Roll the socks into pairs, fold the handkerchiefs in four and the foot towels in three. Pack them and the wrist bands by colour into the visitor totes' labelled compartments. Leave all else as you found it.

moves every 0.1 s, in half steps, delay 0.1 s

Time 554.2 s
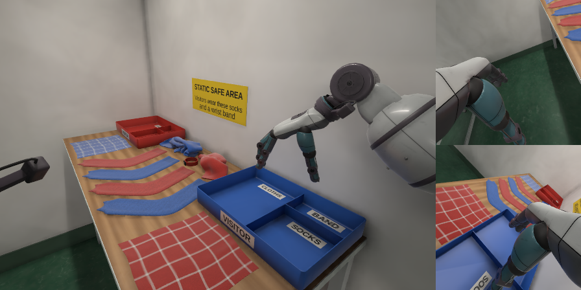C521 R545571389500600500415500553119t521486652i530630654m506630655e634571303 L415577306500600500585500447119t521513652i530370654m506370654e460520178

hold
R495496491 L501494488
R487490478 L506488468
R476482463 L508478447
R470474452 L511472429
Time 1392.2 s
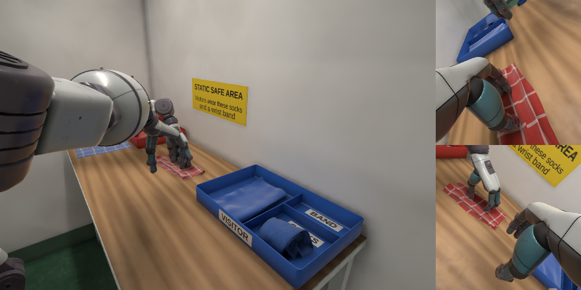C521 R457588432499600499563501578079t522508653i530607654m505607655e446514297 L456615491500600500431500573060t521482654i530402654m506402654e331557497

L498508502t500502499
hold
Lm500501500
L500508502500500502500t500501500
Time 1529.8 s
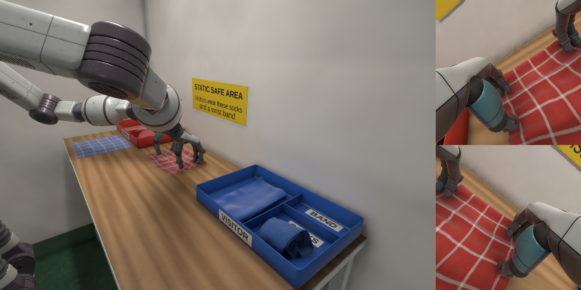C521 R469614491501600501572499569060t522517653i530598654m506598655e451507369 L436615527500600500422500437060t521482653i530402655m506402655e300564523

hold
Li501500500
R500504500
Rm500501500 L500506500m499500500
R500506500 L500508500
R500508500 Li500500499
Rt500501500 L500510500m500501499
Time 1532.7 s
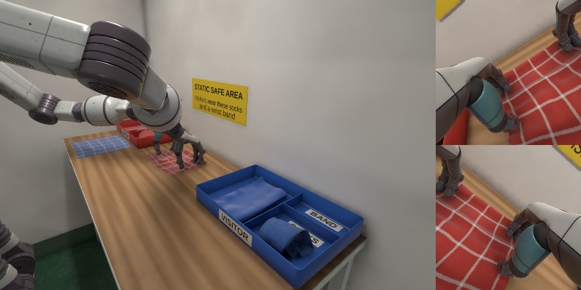C521 R469614491501600501572499570059t521518653i530598654m506598655e451507369 L436615527501600500422501437059t521482653i530402654m506402654e299564523

R503508504i500495500 L504508502t500495500i500505500
R505508505i500495500m500495500 L503508504i500505500m500504500
R505508505t500504500i500496500m500495500 L505510505t500496500i500505500m500504500
R505508505t500504500i500496500m500495500 L505510505t500496500i500505500m500504500
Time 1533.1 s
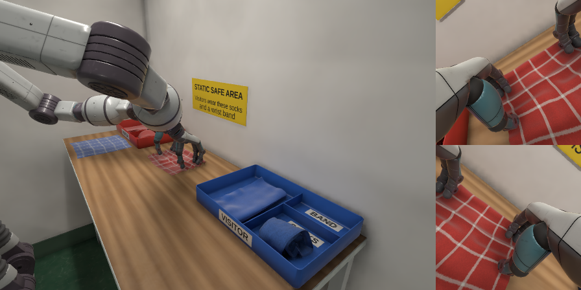C521 R470614491501600500572499570050t521521653i530592654m506592654e451507370 L436615528501600500422500437051t521479653i530407654m506407654e300564523

R505508505t500504500i500495500m500495500 L505510505t500496500i500505500m500504500
R507508505t500505500m500495500 L505508505t500495500i500505500m500504501
R507508505i500496500m500495500 L505510505t500495500i500505500m500504501
R507508505t500505500i500496500m500495500 L505510505t500495500i500505500m500504500
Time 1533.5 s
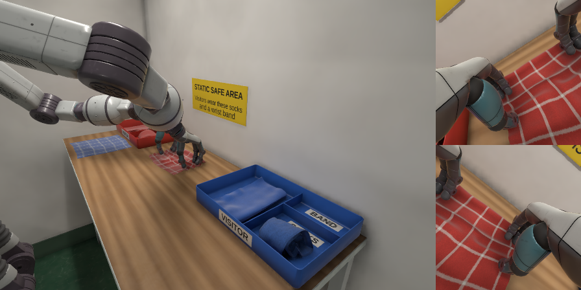C521 R470614492501600500572499570042t521524653i530587654m506585654e451507371 L437615529501600500422500437043t521476653i530414655m506413655e301564523

R507508505t501505500i500496500m500495500 L505510505t500495500i500505500m500506500
R507510505t501506500i500496500m500495500 L505510505t500495500i500505500m500505500
R505510505t500506500i500496500m500495500 L505510505t501494500i500505500m500505500
R505508505t500506500i500496500m500495500 L505510505t501494500i500505500m500505500
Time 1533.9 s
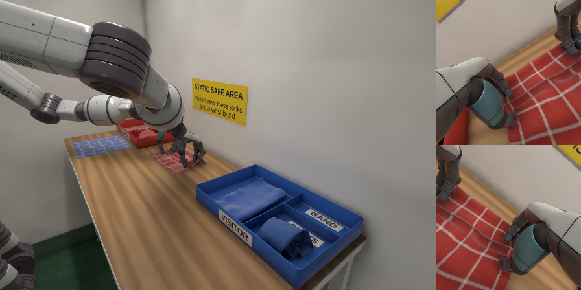C521 R471614493500600500572500570033t521527653i530581654m506579654e451507372 L438615530500600500422500437033t521473653i530420655m506419655e302564523

R507508505t500507500i500496500m500495500 L505510505t501494500i500505500m500505500
R507510505t501507500i500496500m500495500 L505510505t500494500i500505500m500505500
R507510505t501507500i500496500m500495500 L505512507t500493500i500505500m500505500
R507510505t500508499i500496500m500495500 L505512507t500493500i500505500m500505500
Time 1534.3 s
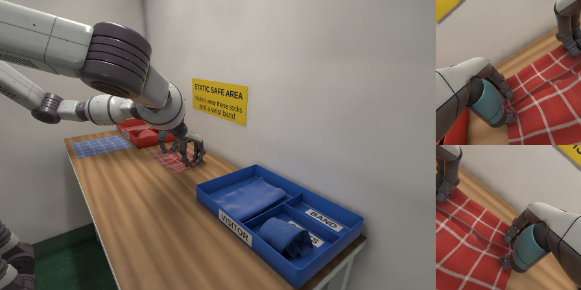C521 R472614494500600500572500570022t521532654i530576654m506572654e451507373 L439615530501600500422500437021t521467654i530426655m506425655e303563523

R507510507t500508499i500495500m500495500 L505510507t500493500i500505500m500506500
R505510507t500507499i500495500m500495500 L505512505t500492500i500505500m500506500
R507508505t501506500i500495500m500495500 L505512507t501492500i500506500m500506500
R507508505t501505500i500495500m500495500 L505510507t501492499i500506500m500506500
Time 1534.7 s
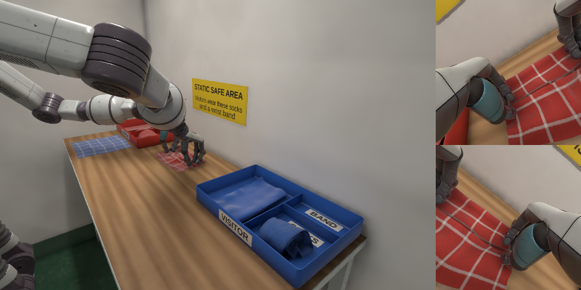C521 R473614495500600500572499570010t521538653i530570655m506566655e451507374 L440615531500600500422500437008t521461654i530432655m506433655e304563523

R507510505t500506500i500495500m500495500 L505510507t501491499i500506500m500506500
R507510505t500507500i500495500m500496500 L505510505t500492499i500506499m500505499
R507510505t501507500i500495500 L505510505
R506510503t501508499i500494499 Lt501488497i499508497m500505498
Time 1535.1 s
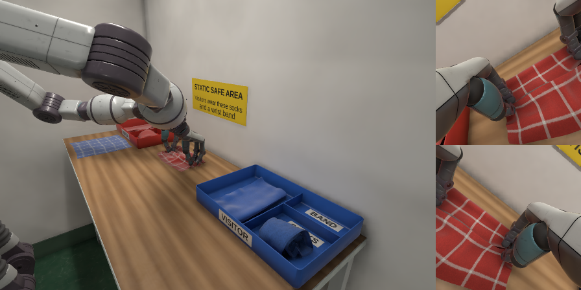C521 R474614496500600500572499570000t521542654i530565655m506561655e451507375 L441615532501600500422500437000t521456654i530437655m506438655e305563523

Rt501509499 L504510502t503476491i499516493m501508496
Rt500509499 L502510502t504466486i498522490m501511495
Rt501512496i499494497m500496498 Lt504466486i498523490m501510495
R504510500t503524491i498485494m501493496
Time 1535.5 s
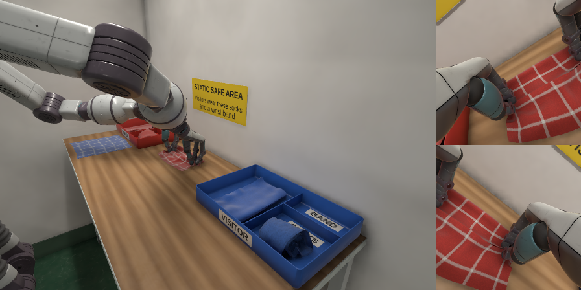C521 R474614496500600500572499570000t521545654i530563655m506561655e451507375 L441615532501600500422501437000t521455654i531438655m506442653e305563523

Rt504535485i498477490m501489494 Lt504466485
R502508498
L500510502
hold
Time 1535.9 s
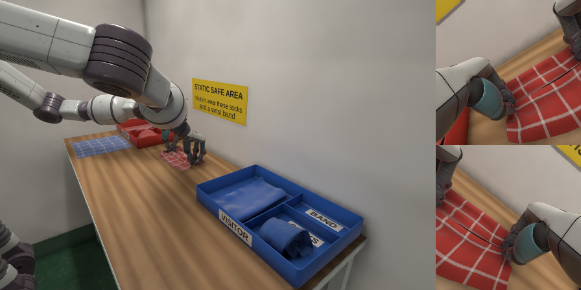C521 R475614496501600501572499570000t521545654i530562655m505559654e451507375 L442615532501600500422501437000t521455654i530438655m506443653e305563523

Ri498478490
Lt504466486
Rt503525490i499488495m501499498 L498510500t503476490i499512495m500499498
R498508498t501499498i499513502m500513501 L498508500t501501498i500489501m500483502
R497508496t500477500i499532501m500534502 L496506498t501522500i500471501m500469502
Rt501470500i499531500m500530501 Lt501532501i501466499m500464502
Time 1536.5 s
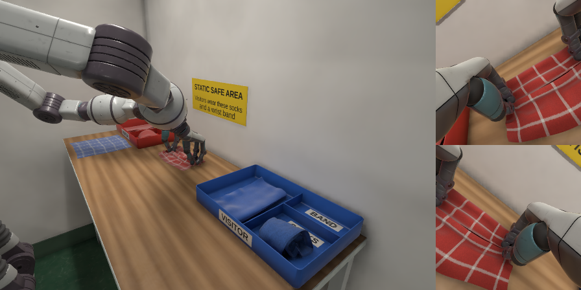C521 R474614496501600501572499570010t521542653i530571655m506574655e451507374 L441615532501600500422501437010t521458652i530430655m506426655e304563523

R498508496i499528498m500518499 L496506498t500526500i500466499m500477499
R498508496t500490500i500521497m500514499 Li499479497m500484498
R498506496t500497500i500515497m500512499 L496506498i499496499m501491499
R498504496t500498500i500502501m500510500 L496506498t500503500i500504501m500496500
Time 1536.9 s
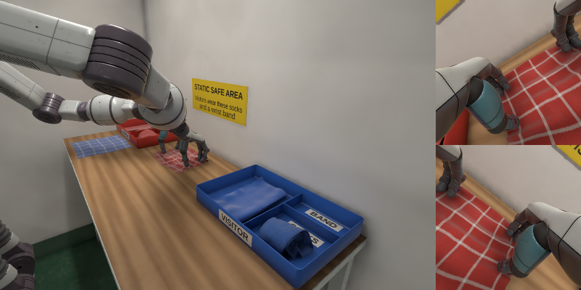C521 R474614496501600501572499570062t521519653i529605653m506599654e451507374 L441615532501600500422501437065t521483652i529396653m506399653e304563523

R497506494i500494502m500501501 L497508496m500502501
Rt500498500m500497501 L497508496t500496501i500501501m500500501
R497506496t500503500i500499500m501500500 L495506495t501489500i500503500m500501500
R496506498t500509500i500498500m500499500 L495508495t501484499i500506500m500502500
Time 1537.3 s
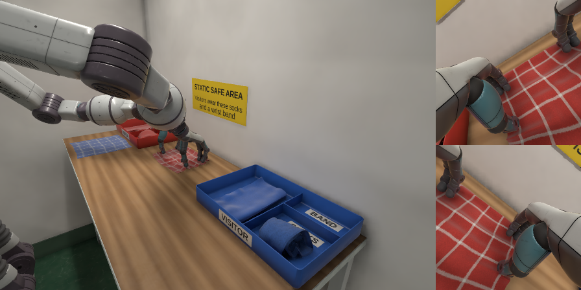C521 R473614495501600501572499570061t521519653i529599655m506600655e451508373 L440615531501600500422501437060t521480653i530401655m506399654e303563523

R496506498t501513499i500495500m500498500 L496508498t501485498i500507499m500504499
R498506498i500495500 L496506498t501491499m500504500
R498506498t500506499m500497500 Lt500499500i500503500m500503500
R497506496m500497500 L496504498t499514502i500497501m500500501
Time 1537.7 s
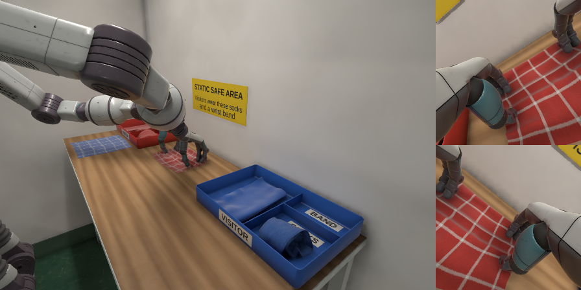C521 R473614494501600501572499570046t522530652i529595654m506599654e451508372 L439615530501600500422501437042t522467652i530406654m506403654e303564523

R495504495t499499501 L494504497t499518502i500495501
L494506497t499518501i501494500
R496506498t500498501 L494506497t500513500i500498500m500499500
R496506498m500499500
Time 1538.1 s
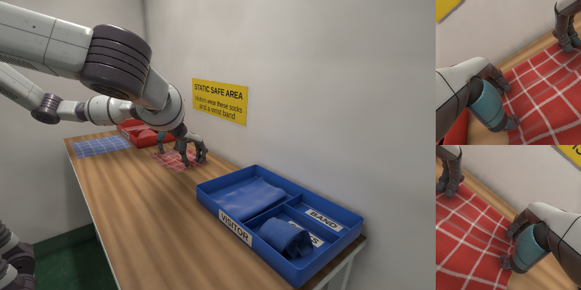C521 R472614494501600501572499570044t521531653i529595654m506596654e451508372 L439615530501600500422501437062t521484653i530401655m506403655e302564523

R497506496 L496506498i500501500
R497506496m500499500 L496506498
R497506496 L495506495t500501500
R497504496 Lt500499500
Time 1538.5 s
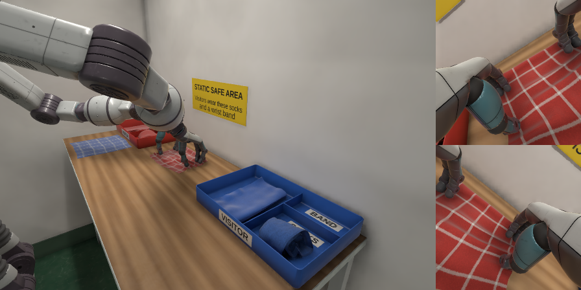C521 R471614493501600501572499570043t522531653i529595654m506596654e451508371 L438615529501600500422501437065t521487653i530402655m506402654e301564523

R497504496 L494506497
R497506496 Lt501498501i500501500
R497506496 L496506498t500497501
R497504496 L496506498
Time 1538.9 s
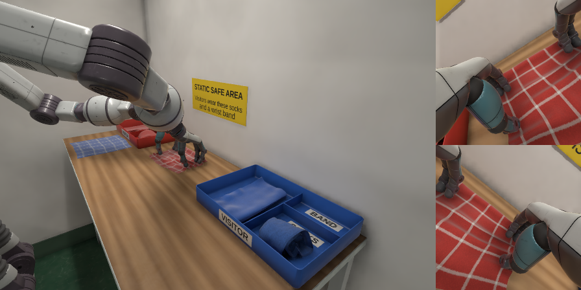C521 R471614492501600501572499570044t522531653i529595654m506595654e451508370 L437615529501600500422501437062t521485654i530402655m506402654e301564523

R497504496 L496506498t500498500
R496506498 L496506498
R498506498 L496504498t500499500
R497504496 L496504498
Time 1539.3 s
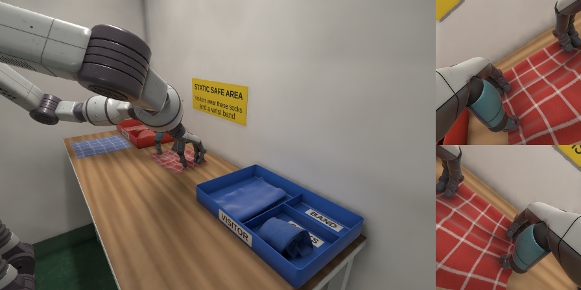C521 R470614492501600501572499570044t521531653i529595654m506595654e451508370 L437615528500600500422500437059t521481653i530402655m506402654e300565523

L496504498
R497506496 L496504498
R497504496 L496504498t500502500
L497504496
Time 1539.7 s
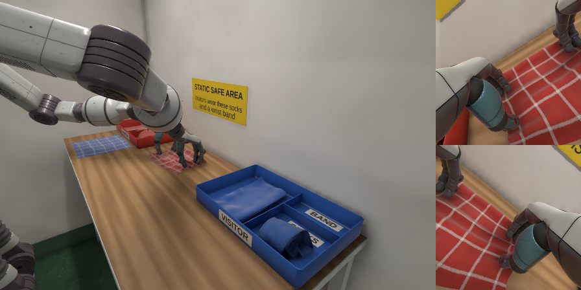C521 R470614491501600501572499570044t522531653i529595654m506595654e451508369 L436615528501600500422500437058t521480654i530402655m506402654e300565523

R496504498
Lt500502500
hold
Lt500502500
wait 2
R498506498
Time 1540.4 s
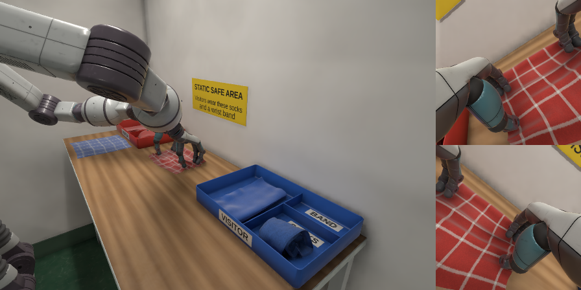C521 R469614491501600501572499570044t522531653i529595654m506595654e451508369 L436615528501600500422501437060t521482653i530402655m506402654e299565523

R496504498
hold
R496504498
R497504496 Lt501502499
hold
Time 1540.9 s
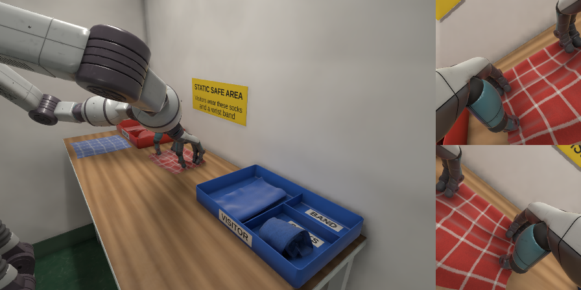C521 R469614490501600500572499570044t522531653i529595654m506595654e451508368 L436615528501600500422501437060t521482653i530402655m506402654e299565523

hold
Lt500499500
Li500499500
Lt499498501
hold
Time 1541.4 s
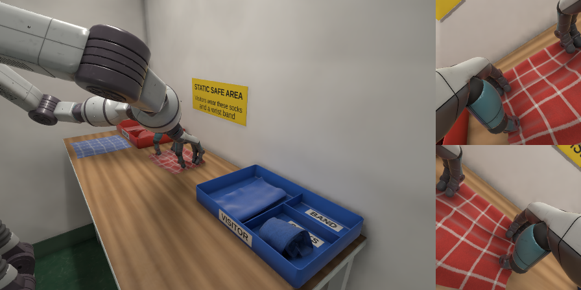C521 R469614490501600501572499570044t522531653i529595654m506595654e451508368 L436615527501600500422501437060t522482653i530402655m506402654e299565523

hold
R500498500 L500498502i500501500m500501500
R500492500t499497500m500499500 L500490502t500499500
R502482502t500495500i500499500 L502482502t500499500
R502478502500502500500t500494500i500498500m500498500 L504476502
R505482505 L507480507500500502500
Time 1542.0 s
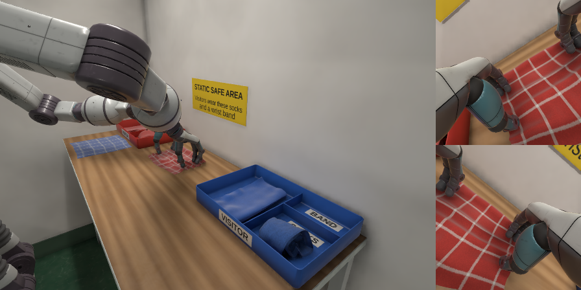C521 R469612490501600501572499570047t521527653i529595654m506595654e451507367 L436612528501600500422501437059t521482653i530402655m506403654e300564523

R509490509 L511486511
R514494514 L516492514
R516498516 L518500516
R514500514 L514502514
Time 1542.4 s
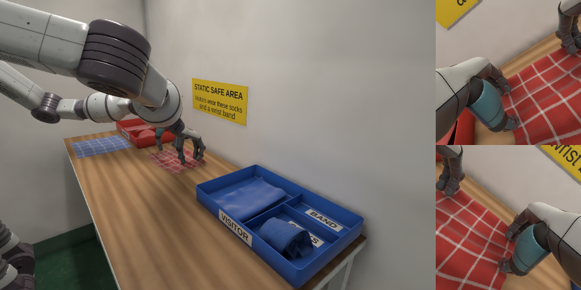C521 R471609492501600500572499569049t521523653i529593654m506593654e451506369 L438610530500600500422500437059t521481653i530403655m506403654e303563524

R509500509 L511500509
hold
hold
hold
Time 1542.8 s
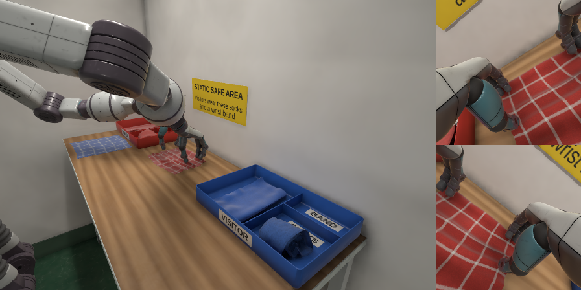C521 R473609494501600500572499569049t521523653i529593654m506593654e451506370 L440610532500600500422500437059t521481653i530403655m506403654e304562524

R500502500
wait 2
R498502500
L500502500
hold
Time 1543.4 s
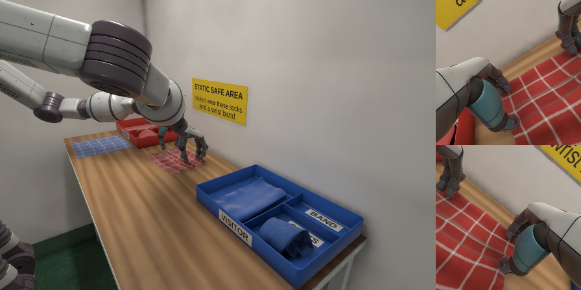C521 R472609494501600500572499569049t521523653i529593654m506593654e451506370 L440610532500600500422500437059t521481653i530403655m506403654e304562524

R500502500
Re502494504
hold
R502502500t500502500i501497500m500497500 L500502500
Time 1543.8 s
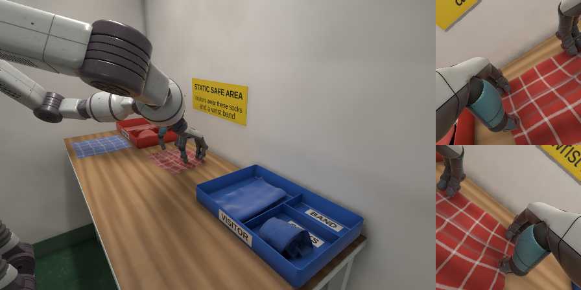C521 R472610494501600500572499569049t521523653i529593654m506593654e451505371 L440610532500600500422500437059t521481653i530403655m506403654e304562524

R502508500t500505500m500499500 L500506500
R502512502t500501500i500499500 L498512500
R502516504500498500500t500502500i500499500m500499500 L498518500500500498500
R503516504t500499500 L500518500
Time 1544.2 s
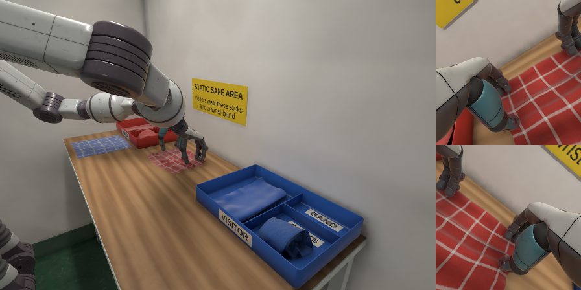C521 R473612494501600500572499569045t521526653i530591654m506592654e451507372 L440612532500600500422500437059t521481653i530403655m506403654e304563523

R504512502 L500514500
R502506500
R500502500
hold
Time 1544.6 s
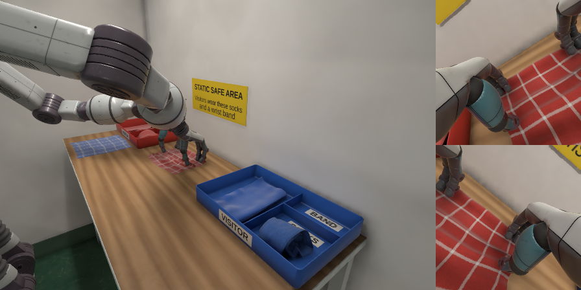C521 R473613495501600500572499570044t521526653i530590654m506591654e451508372 L440613532501600500422501437059t521481653i530403655m506403654e304564523

hold
L500502500
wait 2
R500502500 L500502500
R500504500 L500504500
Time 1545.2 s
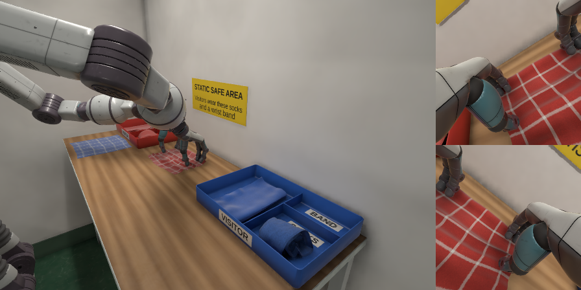C521 R473614495501600500572499570044t521526653i530590654m506591654e451508372 L440614532501600500422501437059t521481653i530403655m506403654e304564523

R500506500 L500506500
R500508500 L500508500
R500508500 L500508500
R500508500i500501500 L500508498
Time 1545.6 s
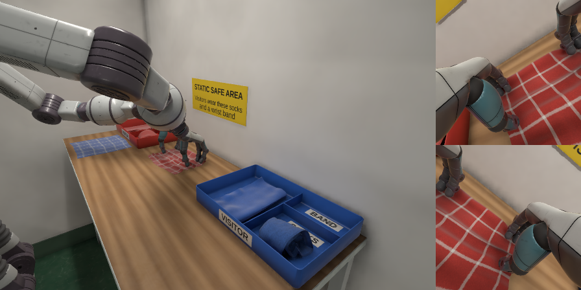C521 R473614495501600500572499570045t521525653i530590654m506591654e450508373 L440615532501600500422501437059t521481653i530403655m506403654e304564522

L500510498
hold
R500510500 L500508500t501501500
hold
R500508500
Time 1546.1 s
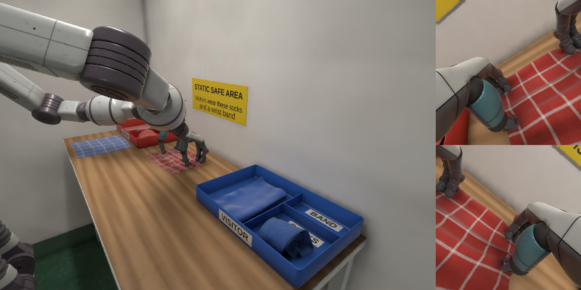C521 R473614495501600501572499570044t521526653i530590654m506590654e450509373 L440615532501600500422501437058t521481653i530403655m506403654e304564522

hold
Ri500501501
Lt501502500
hold
Ri500499500 Lt501501500
R502508500t501503500i500496500m500497500 L502506502t501497500i500504500m500503500
R504508502t501505500i500494500m500495500 L503506504t500496500i500505500m500505500
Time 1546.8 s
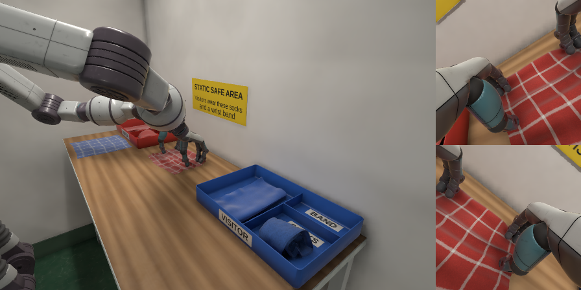C521 R473614495501600501572499570044t521526653i530590655m506590654e450509373 L440615532501600500422501437058t521481653i530403655m506403654e304564522

R505506505 L505506505i500505500
R505506505t500504500i500494500m500495500 L505506505t500496500i500505500m500504500
R506506503t500504500i500494500m500495500 L505506505t500496500i500505500m500504500
R506506503t500504500i500494500m500495500 L505506505i500505500m500504500
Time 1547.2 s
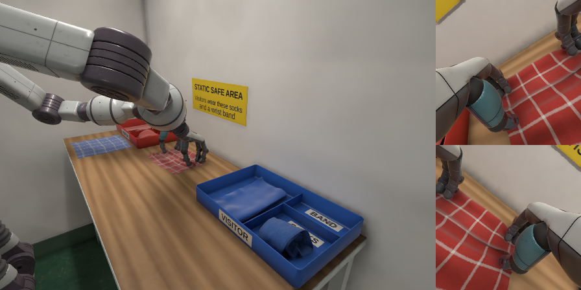C521 R474614496501600501572499570033t521530653i530583655m506584654e450509373 L441615532501600500422501437050t521479653i530408655m506409654e304564522

R506508503t500504500i500494500m500495500 L505506505t500496500i500505500m500504500
R506508503t500504500i500494500m500495500 L505506505t500496500i500505500m500504500
R506508503t500505500i500494500m500495500 L507506505t500495500i500505500m500504500
R506508503t500505500i500494500m500495500 L507508505i500505500m500504500
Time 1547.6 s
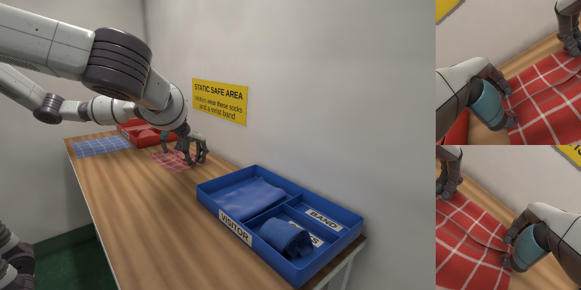C521 R475614497501600501572499570023t521534653i530575655m506578654e450509374 L442615533501600500422501437042t521476653i530413655m506414654e306563522

R506508503t500505500i500494500m500495500 L505508505t501495500i500505500m500504500
R506510503t500506500i500494500m500495500 L505508505t501495500i500505500m500504500
R506510503t500506500i500494500m500495500 L505508507t501494500i500506500m500504500
R506510503t500506500i500493500m500495500 L505508507t500494500i500506500m500504500
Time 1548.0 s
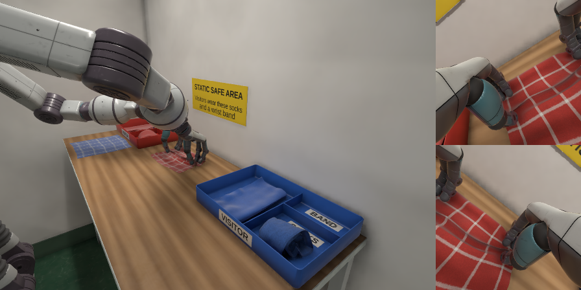C521 R476614498501600501572499570011t521539654i530568655m506571654e450509375 L443615534501600500422501437033t521473653i530419655m506419654e307563522

R508510503500500500500t500507499i500493499m500495500 L505508507t500494500i500506500m500504501
R507510505t500508499m500495500 L505508505t500494500i500506500m500504501
R507510505t500508499m500495500 L505508507t500493500i500506500m500505500
R507508505t500507500m500495500 L507510507t500493500i500506500m500506500
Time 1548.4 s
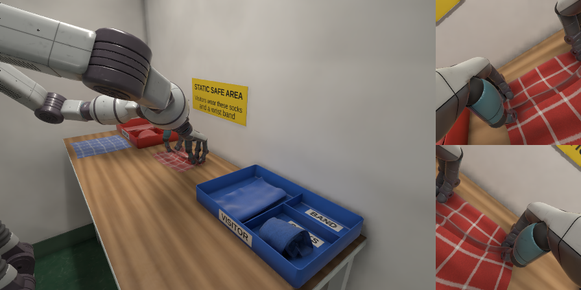C521 R477614498500600501572499570000t521543654i530562655m506565655e450509376 L444615535501600500422501437022t521468654i530427655m506424655e308563522

Rt500508499 L507510507t500493500i500507500m500506500
Rt500509499 L505508505t500492499i500507499m500506499
R504510500t501512497i500494498m500497499 L505508507t501491499i500507499m500506499
Rt502524492i499486495m500494497 L507510507t501491499i500506499m500505500
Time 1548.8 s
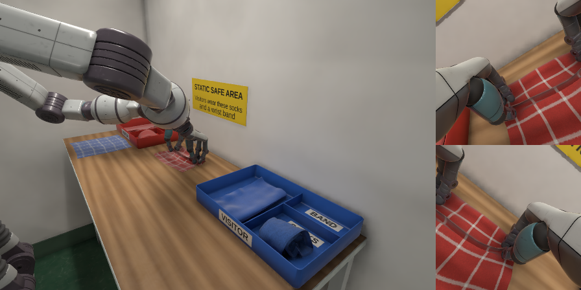C521 R477614499500600501572499570000t521545655i530563655m506561655e450509377 L445615535500600500422500437008t521462654i530435655m506432654e309562522

Rt504535485i499478490m501490494 Lm500504500
Rt504537484i498477489m501490494 Lt500493499m500505500
L502508502t500493500
Lt500492500m500503500
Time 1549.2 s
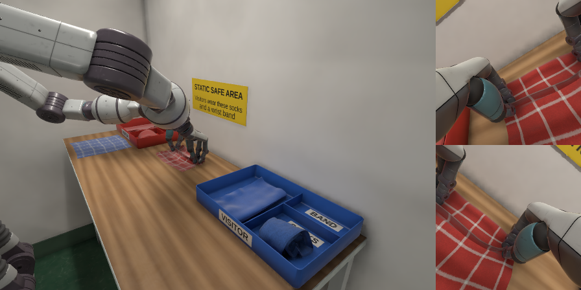C521 R477614499501600501572499570000t521547654i530563655m506560654e450509377 L446615536501600500422500437000t521458654i530439654m506438655e309562522

Lt500491499
Lt500489499
Lt501492498
Lt502480493i499511496m500505497
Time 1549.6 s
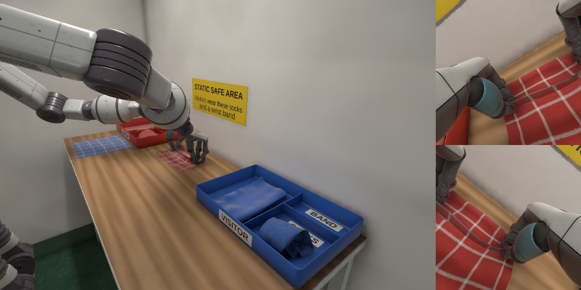C521 R478614499501600501572499570000t521547654i531562655m506559654e450509377 L446615536501600500422500437000t521455655i530437655m506439655e309562522

Lt504469487i499519492m501509495
Lt505462483i498524489m501511494
hold
Lt504463484i494522490
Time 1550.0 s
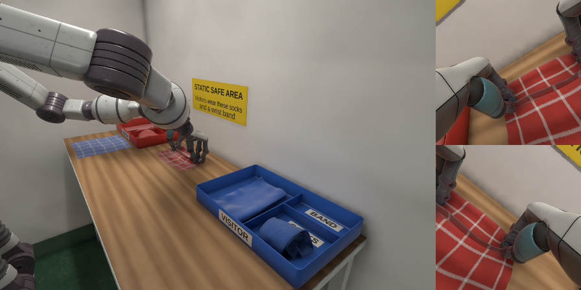C521 R478614499501600501572499570000t521547654i531562655m506559654e450509377 L446615536501600500422501437000t521453654i533438655m506440654e309562522

hold
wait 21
R500504500 L500502502
R500496500 L500496502
R500488500 L500486502
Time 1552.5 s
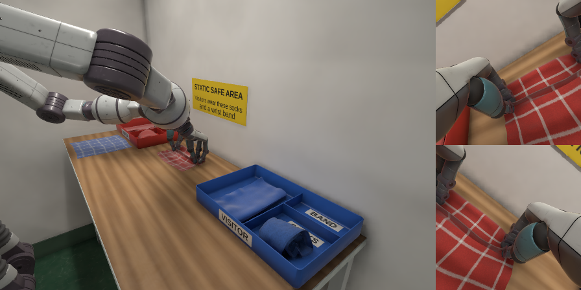C521 R477614499501600501572499570000t522547654i531562655m506559654e450509377 L446615536501600500422501437000t520453654i530438655m505440654e309562522

R500478498500502500500 L502474502
R498474498 L500472500502502500500
R498476498498502502500 L500474498
R500480498 L500478500
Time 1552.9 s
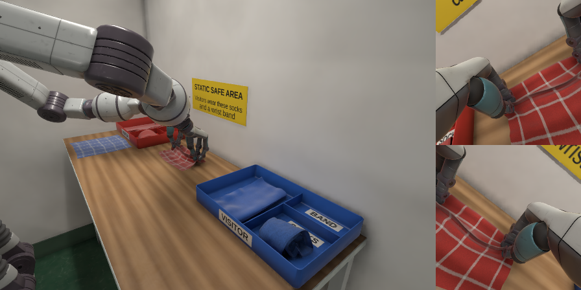C521 R477609499501600501572499569000t522547654i531562655m506559654e451506375 L446609536501600501422501438000t520453654i530438655m505440654e309561523

R500480498 L500478502
R500484498e502486498 L500484500500502502500
R500490500500502500500e502488502 L500488498
R500494500
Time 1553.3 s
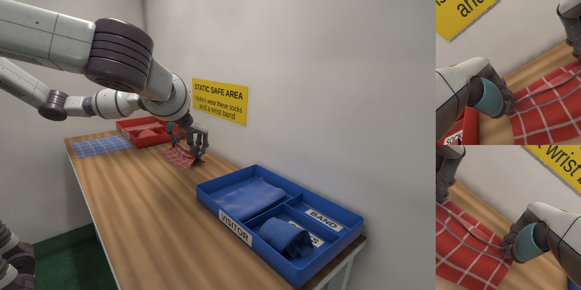C521 R478605499500600500573500569000t522547654i531562655m506559654e451503375 L447605537500600501421501438000t520453654i530438655m505440654e310559524

L498502500
hold
hold
hold
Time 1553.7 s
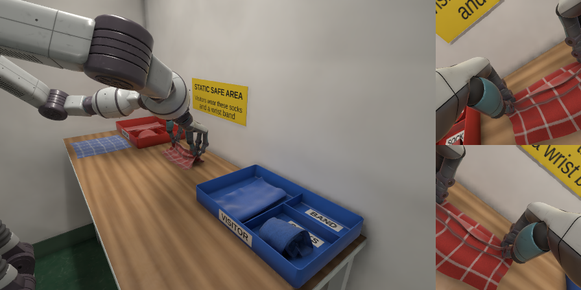C521 R478604499500600500573500568000t522547654i531562655m506559654e452503375 L447604537500600501421501438000t520453654i530438655m505440654e310559525

R498504500
R498502500
R500492500 L500492500
R500480500 L500482500
